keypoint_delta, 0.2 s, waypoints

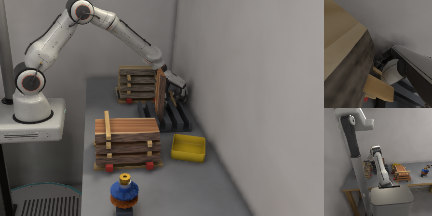R 116 720 1549, 1 100 -5, 99 0 15, 30, tips 21 41 177, 34 92 178, 9 92 178, -14 57 94, -30 55 85. Base. Camera 741, 3 44 90, 100 -8 0

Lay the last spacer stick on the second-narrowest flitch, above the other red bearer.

R498503499507500501498499499t500500500i500500500m500500499r499500499l501500500 B500499500
